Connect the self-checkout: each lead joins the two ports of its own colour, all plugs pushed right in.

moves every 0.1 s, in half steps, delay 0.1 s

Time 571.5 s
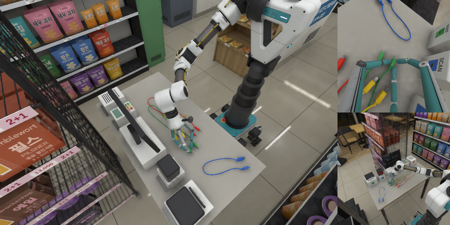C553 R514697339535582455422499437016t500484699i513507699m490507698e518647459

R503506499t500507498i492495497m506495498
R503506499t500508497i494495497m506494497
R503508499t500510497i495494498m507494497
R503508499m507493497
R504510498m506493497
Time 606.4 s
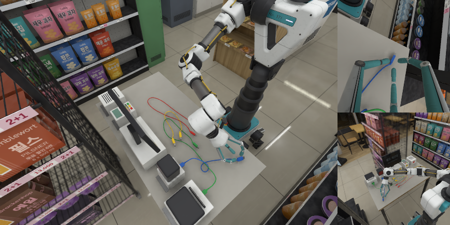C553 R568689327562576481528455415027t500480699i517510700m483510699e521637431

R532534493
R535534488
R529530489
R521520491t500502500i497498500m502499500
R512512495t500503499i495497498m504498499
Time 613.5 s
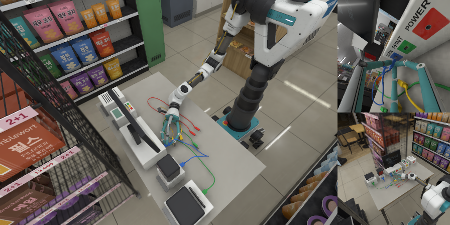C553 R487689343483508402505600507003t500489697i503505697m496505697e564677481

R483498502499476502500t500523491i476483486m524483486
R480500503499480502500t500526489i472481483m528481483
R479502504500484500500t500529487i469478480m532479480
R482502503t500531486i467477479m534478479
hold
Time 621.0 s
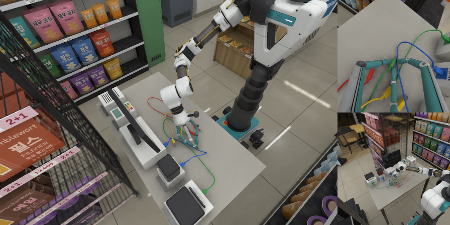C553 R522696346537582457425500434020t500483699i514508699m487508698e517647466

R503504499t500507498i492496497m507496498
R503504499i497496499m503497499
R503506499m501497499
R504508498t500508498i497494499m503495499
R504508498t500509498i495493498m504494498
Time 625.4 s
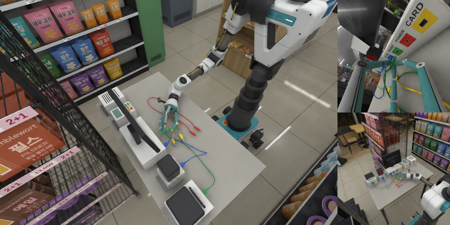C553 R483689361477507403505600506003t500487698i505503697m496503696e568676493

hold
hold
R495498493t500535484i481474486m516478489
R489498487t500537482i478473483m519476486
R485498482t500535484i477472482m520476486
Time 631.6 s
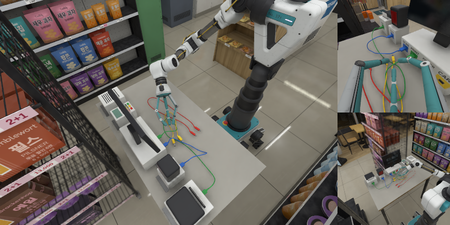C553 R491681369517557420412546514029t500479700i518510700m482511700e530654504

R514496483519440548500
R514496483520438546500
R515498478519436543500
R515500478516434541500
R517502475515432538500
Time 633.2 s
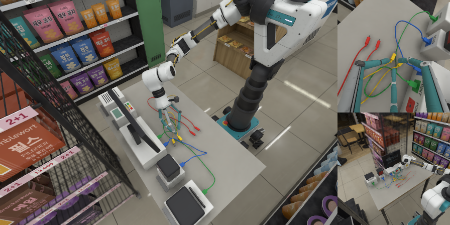C553 R498686361531584456419500442029t500479700i518510700m482511700e511641477

R482490492500540500500
R480490491500542500500m499500500
R483492490500540500500
R488494493499528502500
R493494496499516502500m500502500
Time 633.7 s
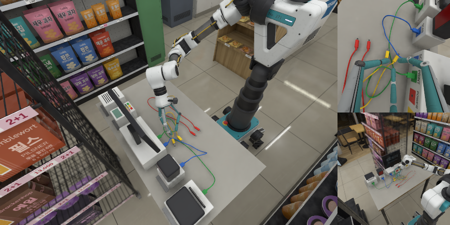C553 R493685360519584450406500465029t500479700i518510700m482509699e513643479

hold
Rm500503500
R503498499
Rm500503500
hold
R505514491
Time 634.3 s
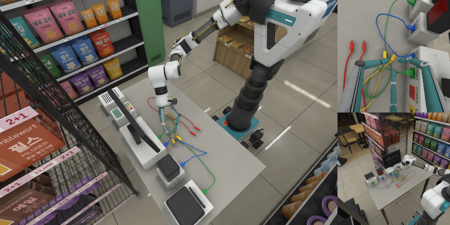C553 R492684359515584448404500472029t500479700i518510700m481510699e514644480

R507540476501498498500m501503501
R508560466
R509562464
R511548469m500501500
R509534480i502504501m499500500
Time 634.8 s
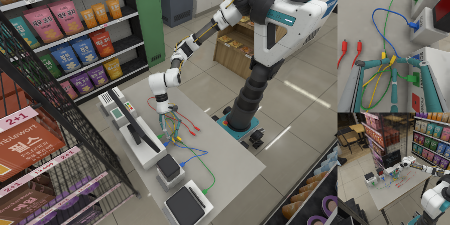C553 R493692354516584448404501471027t500479700i516507699m483513700e516646476

R508524486t500503499i498501500m502496499
R508520491501500498500t500507498i492497498m506492498
Rt500510497i488495497m510490497
R508516493t500510497i488494496m509490497
R507514495t500503500i497499500m501495501
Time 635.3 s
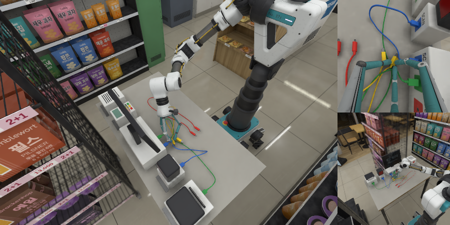C553 R493696353516584448404500471008t500487697i506504696m493508696e517648474

R506512497t500503500i499500501m500496501
R507516495
R507518495t500505499i498499500m501496500
hold
R507518495
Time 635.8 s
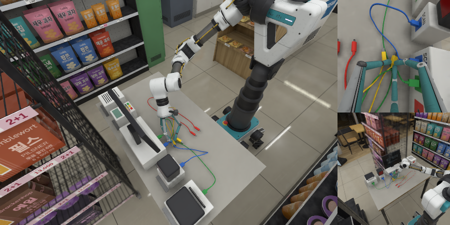C553 R493696352516584448404500471007t500486698i507503697m495506696e517648473

hold
hold
R509516496
hold
R506512497
R503504499500500500500i496499500
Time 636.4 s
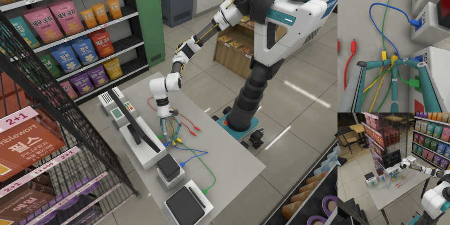C553 R493696352516584448404500471007t500486699i508503697m496506696e517648473

R500498500t500505499i497499500m498497501
R500494500t500501500i501502501m494499502
R501488503t500497501i507505502m490502503
R501482507t500495501i509507503m489503503
R498470515t500495501i511508503m489503503
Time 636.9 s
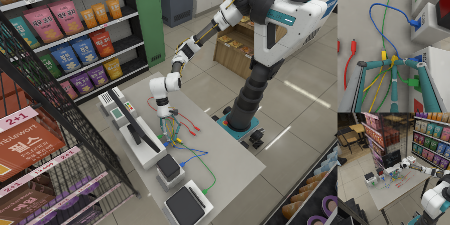C553 R493696352516584447404500471010t500485699i508503697m492507697e517648474

R493456524t500497500i509507502m491503502
R497448530t500498500i508505501m494502501
R503448536i503501500m499501500
R512458532502492501500t500499500i499499500
R520472518506480501500m502500500
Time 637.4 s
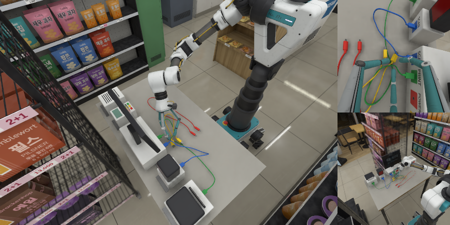C553 R492688357516584447404500471032t500480700i521512700m480511700e515646478

R523484504508468502500
R525492496510460503500
R527496493510456503500
R527494493511456504500
R525494493510464503500
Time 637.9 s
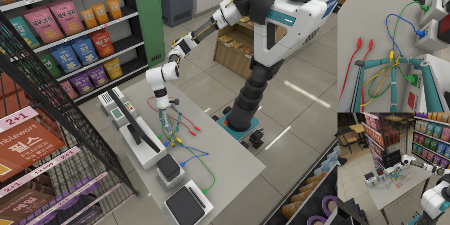C553 R496685359524586455412500453030t500479700i519511700m482511700e512642476

R516496496506476501500
hold
hold
hold
hold
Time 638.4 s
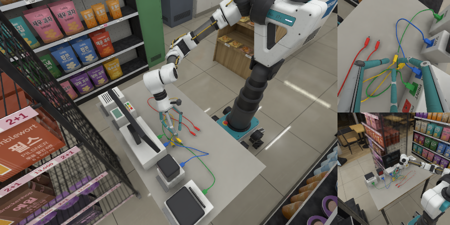C553 R499685359530588463421501439030t500479700i519511700m482511700e510639470

R504500489498494499500t500501499i498498499m502498499
R505504475495486497500t500501500i498499500m501499500
R506506465491482495500t500501500i499499500
R506510465492480493500
R506518473493486496500
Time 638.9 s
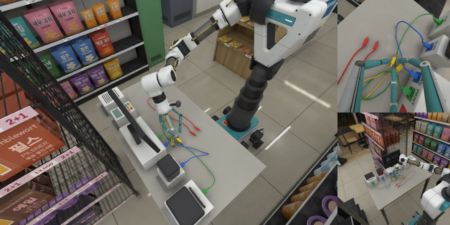C553 R500686355534586463425501434027t500480699i517510700m483510700e510639467

R504528484497492498500
R505540491
R507544495
R506540497
R505530499t500503500i497499499m502499499
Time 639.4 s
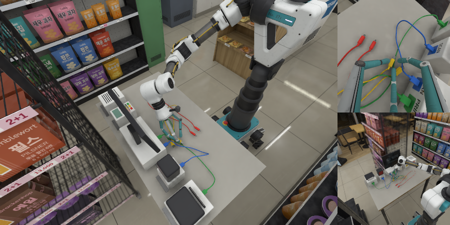C553 R501692352537585463428501430027t500480699i517510700m483510700e511640463

R503520499t500503499i495497498m505497498
R503512499t500507498i490494497m510494497
R503506499t500510496i486492495m514492495
R503504499t500509498m510494497
R503504499t500507498i495496498m505496498
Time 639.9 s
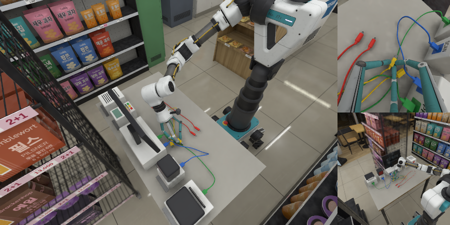C553 R501696352537585463428501430009t500485698i507506697m493506697e513641463

R504506498i496496499m504496499
R504508498t500509498i494495498m506495498
R505510499t500510497i492494497m507494497
Rt500511497i491493497m508493497
hold
Rm507493497
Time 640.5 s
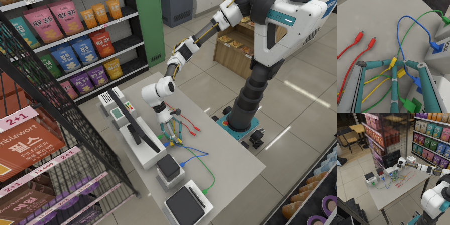C553 R501697352537585463428501430007t500485698i505506697m496505696e513642463

hold
hold
R509502500
R514496503
R522496506
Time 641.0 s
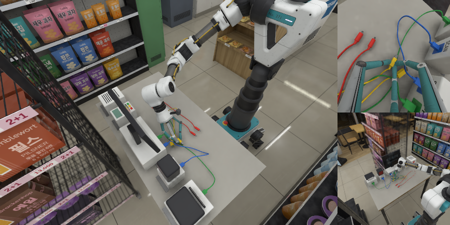C553 R501697352537585463428501430007t500486698i505506697m496506697e513642463

R527498509t500511497i492492496
R524500507499506502500t500508498i496495498m503495498
R516502504499510502500t500502500i504499501m495499501e502506524
Rt500497501i509502502m490502502
R507500499t500497501i510502502m489502502
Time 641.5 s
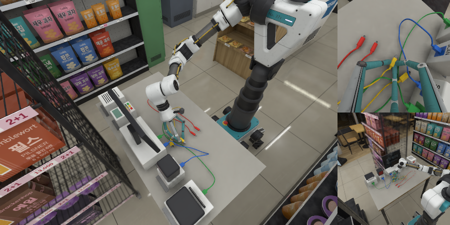C553 R504697353535585461426500433010t500485699i507507698m494507697e514643466

R505500499t500497501i508502502m491502502
Rt500502500i500500501m496500502
Rt500504499i494497498m501497500
R503504499t500509497i488493496m507494498
R503506499t500512496i485491494m513491495
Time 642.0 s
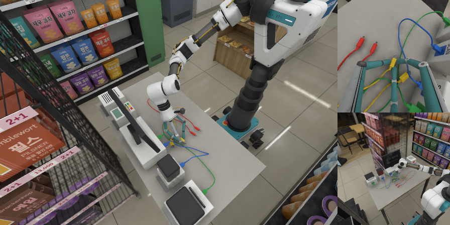C553 R505697353535585461425500434015t500485699i511507699m490507698e514643467

R504506498t500512496
R503506499i490492496
R504508498m508492496
hold
hold
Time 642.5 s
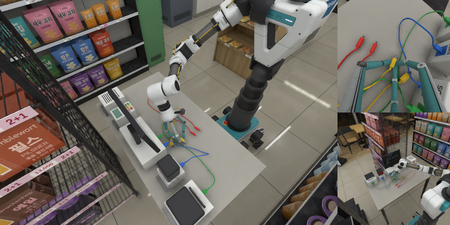C553 R505698353535585461425500433007t500486698i505506697m495506697e514644467

hold
hold
hold
R503496499t500514495i488490494m511490495
R503486499500502500500t500523491i478484488m521484489
R496462507498508499500t500526490i474482486m525482487
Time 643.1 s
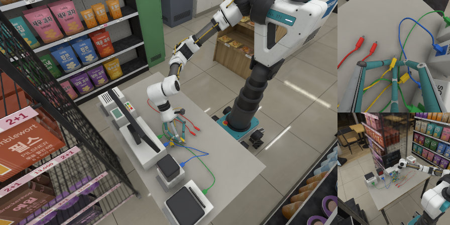C553 R505698353535585461425500433007t500486698i505506697m496506696e514644467

R487442518498516496500m525482486
R480438530496532491500t500519494i483487492m516487492
R477450540493548484500t500518494i484488492m515487492
R477466540490560478500
R477476540490566473500
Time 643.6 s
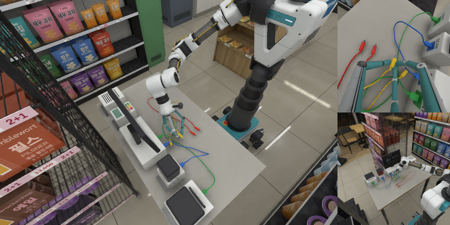C553 R502689356532583455417502445006t500487698i505506697m496506697e513643474

R478484538487566470500
R477488536487566467500
R479492536485564466500
R480494535484562463500
R478496534482560462500
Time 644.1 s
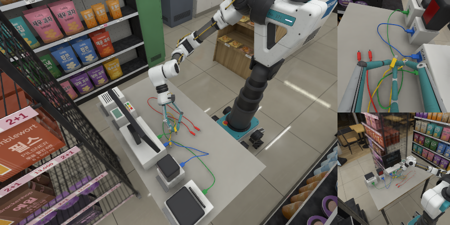C553 R497685362523573435403518485006t500487698i505506697m496506697e520649491

R479498532482558460500
R479498532480556459500
R478500534479554456500
R479500532477552455500
R478502531474550453500
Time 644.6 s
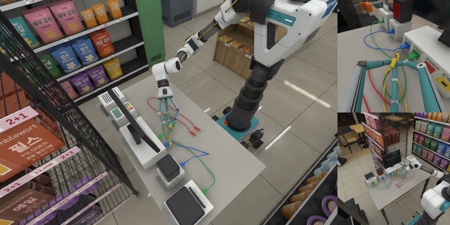C553 R491684368512558420413545519006t500487698i505506697m496506697e531656503

R478504531473548450500
R478506531471546449500
R475506532471544449500
R475506532470542448500
R473506531468538447500
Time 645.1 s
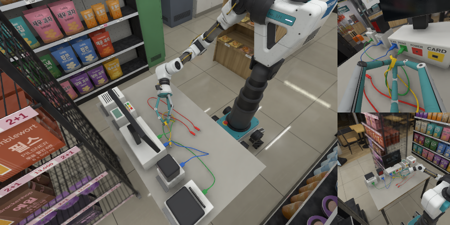C553 R486684374501540409442575532006t500487698i505506697m496506697e545662510

R472508533466536446500
R469510531464534445500
R465512533463532444500
R455516534463528447500
R442522536464522450500
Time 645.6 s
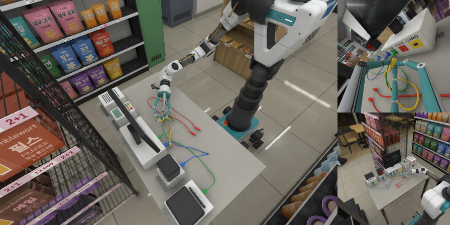C553 R479685379489520403482596522006t500487698i505506697m496506697e557668510

R437524526474514465500
R438524513
R457516503495504493500
R477510501
hold
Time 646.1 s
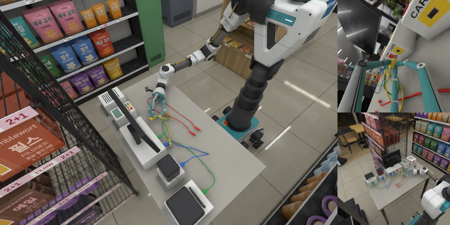C553 R466689384482507402507600506006t500487698i505506697m496506697e557670504

R500498500
hold
hold
hold
hold
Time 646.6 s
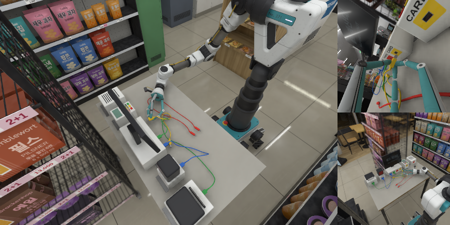C553 R465690384482508402507600507006t500487698i505506697m496506697e557670503

hold
R495500493t500522491i479484488m520484489
R489500487t500523491i478484487m522484488
R485500482498498499500i477484487m522483488
R488500481t500523491
R497498482
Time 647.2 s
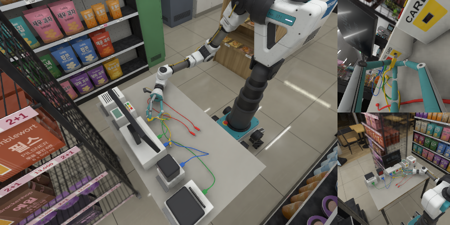C553 R464690383482508402507600507006t500487698i504506697m497506696e555670501

R503496479500500500500
R508496477
R508496477
R503498483502492501500
R495498493502484501500
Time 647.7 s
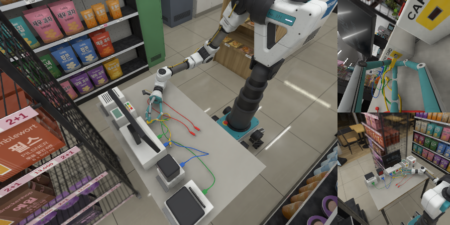C553 R463690379482507402508600506006t500487698i504506697m497506696e554670499

R488498500500476500500
R483498502500476500500t500527489i474481485m526481485
R477500503500478500500t500530487i471479482m530479482
R474500501500484500500t500533485i467477479m533477479
R477500501
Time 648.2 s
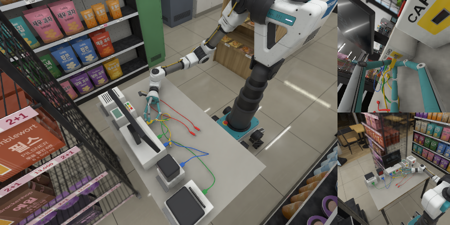C553 R463690378496507400506600507005t500487698i504506697m496506696e545668495

hold
hold
hold
hold
R492502498t500540480i458472470m542471470
